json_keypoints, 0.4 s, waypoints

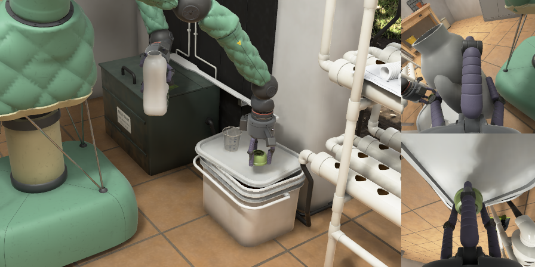R 571 -380 290, 0 1 -100, 98 21 0, 53. L 347 -113 506, -59 -78 -17, -80 60 3, 94. Camera -378 -1503 1187, 48 73 -49, 84 -54 2
{"right": {"points": [572.0, -381.0, 410.3, 536.0, -387.8, 290.4, 607.0, -372.9, 290.2]}, "left": {"points": [418.9, -18.5, 526.8, 302.1, -78.6, 507.9, 392.9, -146.7, 504.3]}}

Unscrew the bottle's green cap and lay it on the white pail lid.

{"right": {"points": [572.7, -380.0, 378.8, 541.9, -386.2, 258.8, 603.4, -373.2, 258.8]}, "left": {"points": [418.9, -18.4, 527.3, 305.7, -81.3, 508.2, 389.2, -143.9, 505.1]}}
